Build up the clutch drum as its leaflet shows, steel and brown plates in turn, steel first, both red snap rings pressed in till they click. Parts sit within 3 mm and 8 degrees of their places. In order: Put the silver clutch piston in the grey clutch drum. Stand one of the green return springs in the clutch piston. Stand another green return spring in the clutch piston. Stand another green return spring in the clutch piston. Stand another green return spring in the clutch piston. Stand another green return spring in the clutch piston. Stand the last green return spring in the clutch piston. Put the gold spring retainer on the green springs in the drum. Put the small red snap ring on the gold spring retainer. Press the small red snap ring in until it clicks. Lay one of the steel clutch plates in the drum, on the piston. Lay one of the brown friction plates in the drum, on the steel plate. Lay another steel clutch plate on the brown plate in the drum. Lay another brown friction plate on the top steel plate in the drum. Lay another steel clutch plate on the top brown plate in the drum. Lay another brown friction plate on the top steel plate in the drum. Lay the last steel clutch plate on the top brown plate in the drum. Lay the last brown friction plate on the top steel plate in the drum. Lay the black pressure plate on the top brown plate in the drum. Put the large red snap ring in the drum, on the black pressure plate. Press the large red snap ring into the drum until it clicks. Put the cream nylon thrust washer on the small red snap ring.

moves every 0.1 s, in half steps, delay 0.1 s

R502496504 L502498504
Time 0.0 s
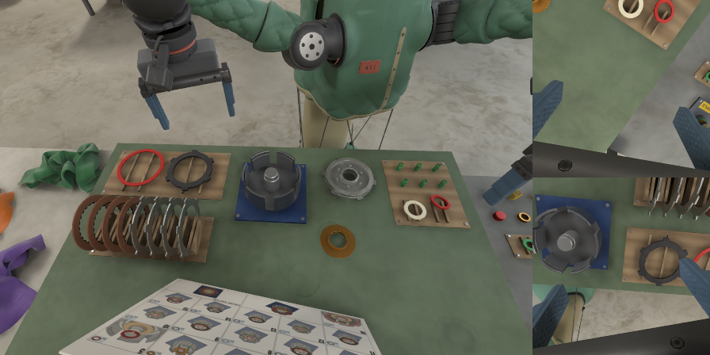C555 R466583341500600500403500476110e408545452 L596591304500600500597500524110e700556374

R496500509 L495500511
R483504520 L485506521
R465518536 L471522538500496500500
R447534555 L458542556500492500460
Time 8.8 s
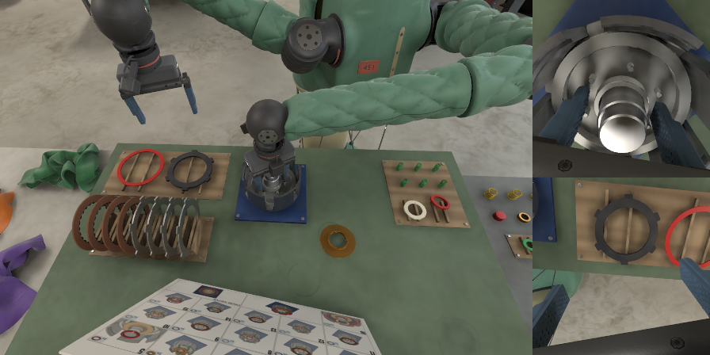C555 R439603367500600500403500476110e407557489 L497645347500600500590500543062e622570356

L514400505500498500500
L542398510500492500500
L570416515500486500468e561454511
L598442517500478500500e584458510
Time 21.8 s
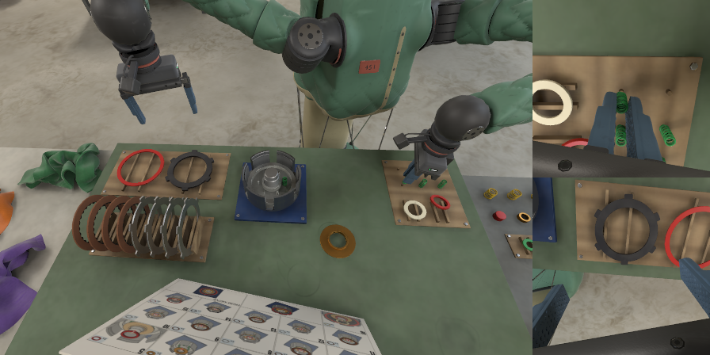C555 R439603367500600500403500476110e407557489 L587647349492600503528500596011e712565376

L434418500e437460483
L411430499e416466470
L396448498e402474463
L393458499e399478463
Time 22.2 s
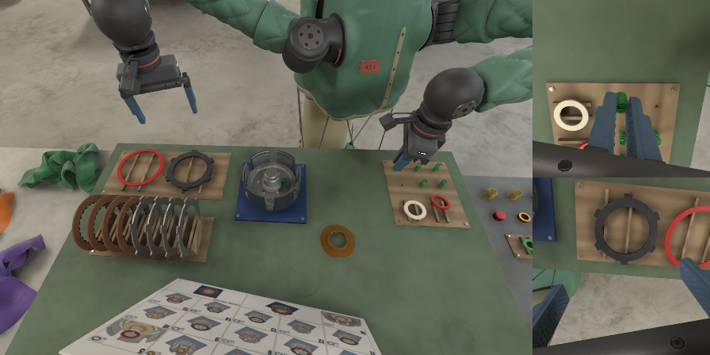C555 R438603367500600500403500476110e407557489 L573632349492600503528499596011e701556374

L390466501e393482464
L388470503e389488466
L388474503e389492471
L388480503e386496474
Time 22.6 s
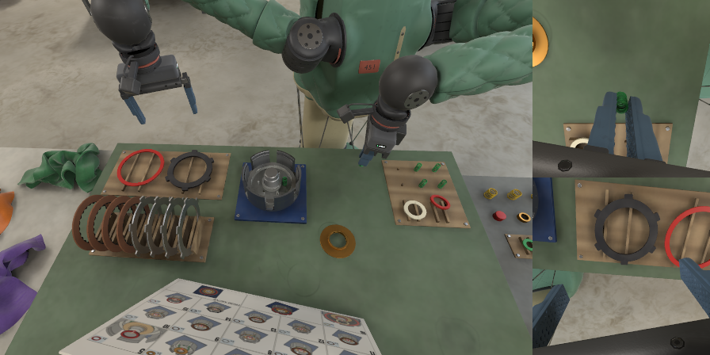C555 R438603367500600500403500476110e407557489 L550626348492600503528499596011e680552368

L385484500e382500476
L385486500e380504480
L385488500e382506484
L386492503e379510488
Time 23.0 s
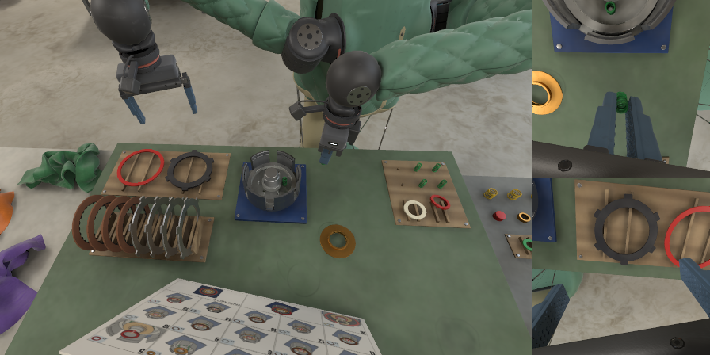C555 R438603367500600500403500476110e407557489 L526623348492600503528499596011e658550364

L388498503e381514492
L388502503
L390506501
L397514501
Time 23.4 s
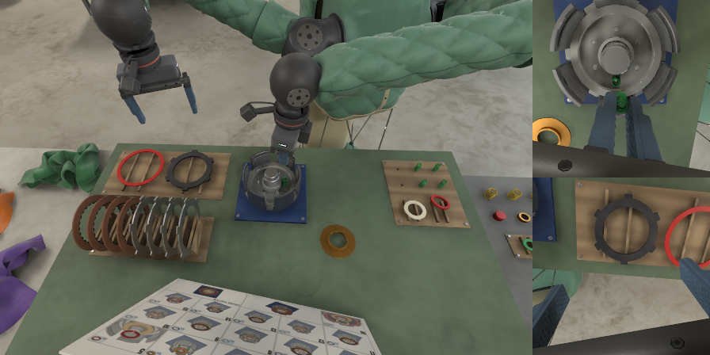C555 R438603367500600500403500476110e407557489 L503623348493600503528499596011e634551362

L424520501
L454522502
L482512502
L496502502
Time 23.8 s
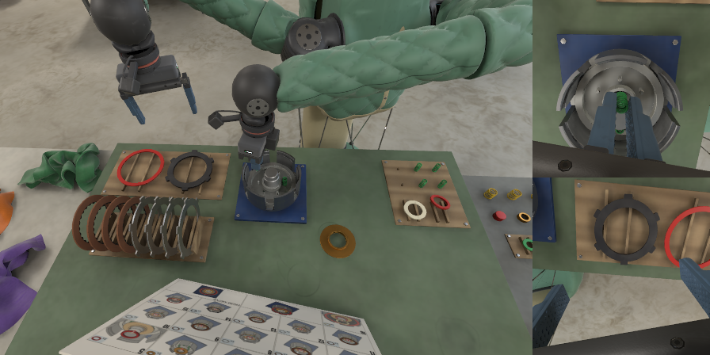C555 R438603367500600500403500476110e407557489 L488628348492600503528499596011e618556363

hold
hold
hold
hold
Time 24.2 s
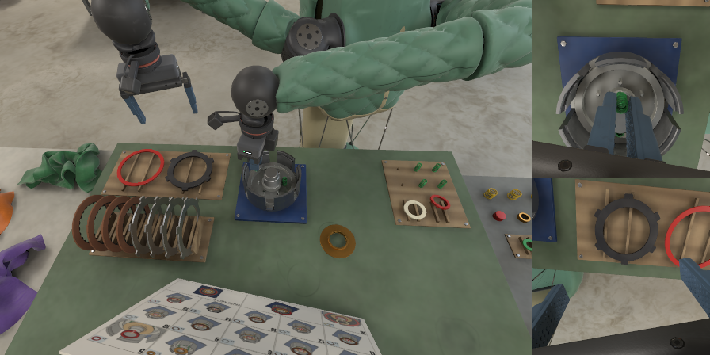C555 R439603367500600500403500476110e407557489 L488628348492600503528500596011e617556363

hold
L500496503
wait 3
L503512502
L503528502
L503538502
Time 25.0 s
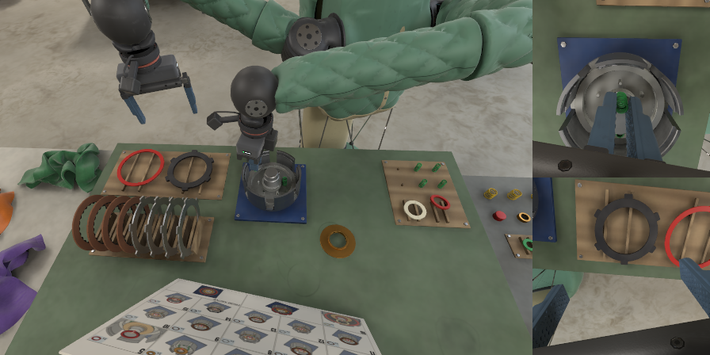C555 R438603367500600500403500476110e407557489 L488629348492600503528500596011e617557362

L503540502
L502542504
L502540504e485522494
L502534504
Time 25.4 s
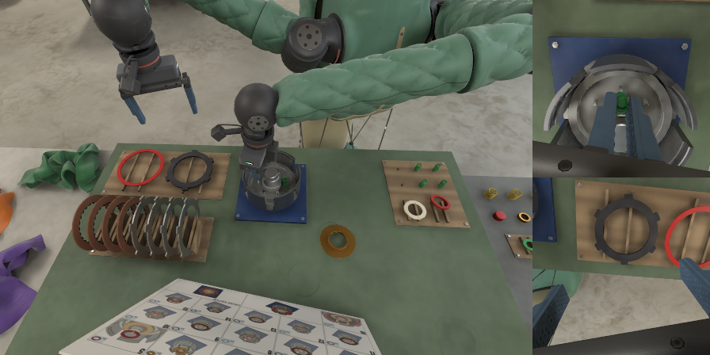C555 R438603367500600500403500476110e407557489 L488637348492600503528500596011e617561361

L502522501
L502510501
L502502501500500500512
hold
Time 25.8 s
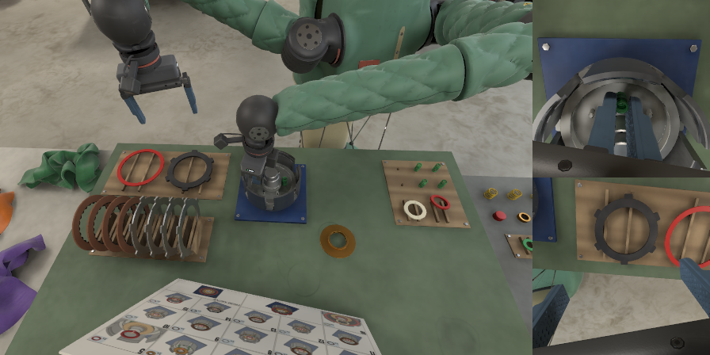C555 R438603367500600500403500476110e407557489 L488643348492600503529500596011e616562360

hold
hold
L503492502
L502476501
